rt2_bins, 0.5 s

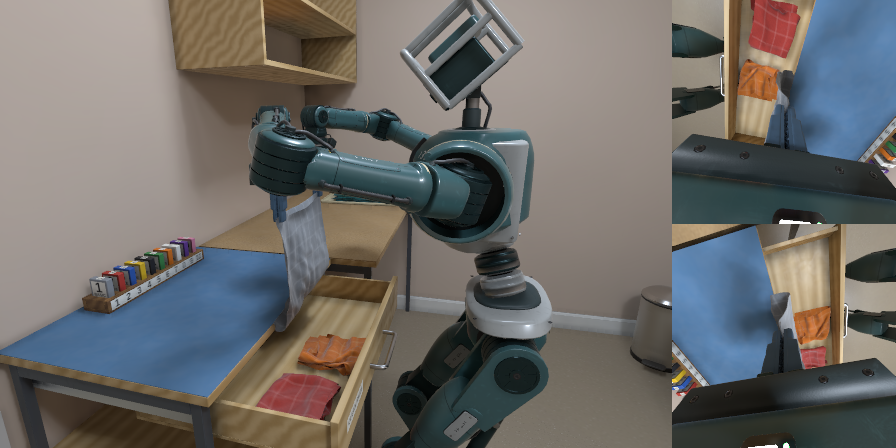R 432 -144 1072, -1 1 -100, -100 2 1, 2. L 429 134 1072, 0 -1 -100, 100 0 0, 2. Base. Camera 56 956 1303, 27 -92 -27, -96 -28 -2

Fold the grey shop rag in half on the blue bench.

0 176 127 110 127 124 128 255 176 128 111 129 123 128 254 128 128 128
